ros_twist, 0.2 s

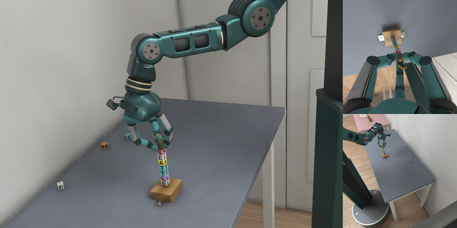R -17 502 160, 10 -24 -97, 36 -89 26, 12, tips 0 -14 152, 12 7 153, -13 8 153. Camera -872 530 644, 90 -7 -43, -14 -98 -12

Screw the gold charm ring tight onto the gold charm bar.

twist: {linear: {x: 0.001, y: -0.001, z: -0.002}, angular: {x: 0.01, y: 0.00, z: 1.07}}
gripper: {position: 0.014}
thumb: {thumb_x: 0.000, thumb_y: -0.014, thumb_z: 0.003}
index: {index_x: 0.015, index_y: 0.009, index_z: 0.005}
middle: {middle_x: -0.011, middle_y: 0.008, middle_z: 0.003}
